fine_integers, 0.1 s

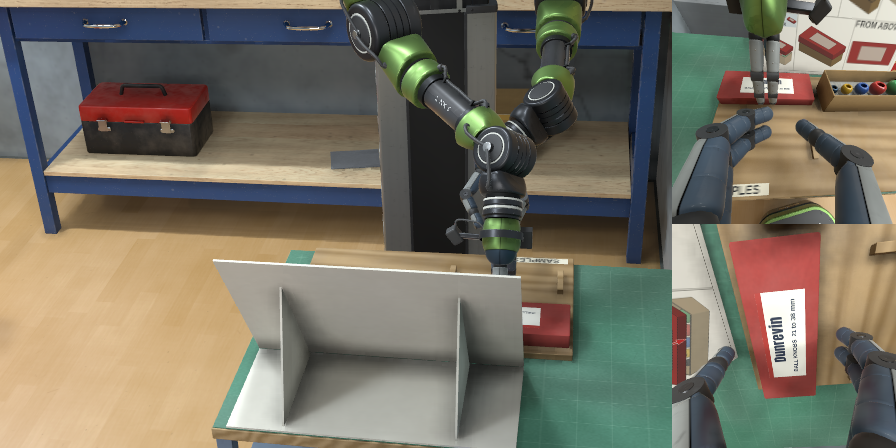R 612 60 66, 0 0 -100, -99 17 0, 112, tips 0 -65 146, 12 64 147, -12 64 147. L 460 61 123, 79 -21 -57, -26 -97 0, 25, tips 0 22 145, 12 -20 147, -12 -21 147. Base. Camera 2076 -109 1074, -86 -5 -50, -2 100 -7
61159,6030,6625,-20266,23995,31,11207,0,-6494,14565,1151,6420,14694,-1152,6426,14685,46000,6135,12287,26606,-3449,13823,2508,0,2161,14530,1151,-2031,14652,-1152,-2082,14682,0,0,0

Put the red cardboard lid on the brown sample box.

61175,6022,6430,-20265,23996,29,11024,0,-6108,14561,1151,6087,14690,-1151,6044,14681,46006,6159,12279,26614,-3453,13817,2510,0,2167,14526,1151,-2048,14651,-1151,-2066,14683,15,-8,-1
